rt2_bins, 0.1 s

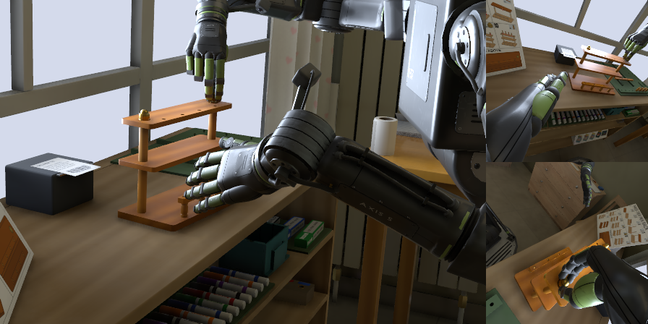R 433 -276 199, -1 -1 -100, 2 100 -1, 9, tips 13 37 124, 24 61 125, 6 62 125, -10 40 61, -21 40 55. L 335 201 158, -34 -75 -57, -93 37 7, 29, tips 56 -104 74, 27 -143 96, 4 -153 102, -18 -147 95, -40 -123 85. Base. Camera 372 1247 469, 0 -97 -26, -100 -1 6

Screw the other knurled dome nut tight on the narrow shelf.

0 128 128 128 126 128 89 255 128 128 128 128 128 128 128 128 128 128 128 128 128 128 128 128 128 128 128 128 128 178 128 128 128 128 128 128 128 128 128 128 128 128 128 128 128 128 128 128
